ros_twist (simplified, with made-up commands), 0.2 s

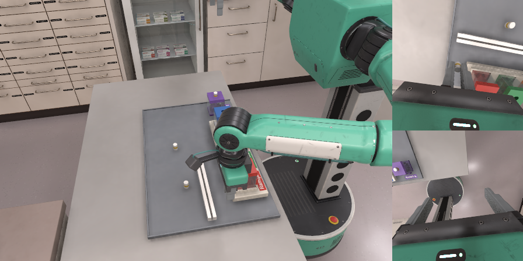R 416 -267 317, 0 0 -100, 0 -100 0, 110. L 560 459 111, 0 0 -100, -2 -100 0, 13. Base. Camera 709 896 716, -12 -74 -66, -98 19 -3

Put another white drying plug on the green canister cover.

right_twist: {linear: {x: 0.000, y: 0.000, z: 0.000}, angular: {x: 0.00, y: 0.00, z: 0.00}}
right_gripper: {position: 0.110}
left_twist: {linear: {x: -0.075, y: -0.179, z: 0.088}, angular: {x: 0.00, y: 0.00, z: 0.00}}
left_gripper: {position: 0.008}
cmd_vel: {linear: {x: 0.000, y: 0.000}, angular: {z: 0.00}}
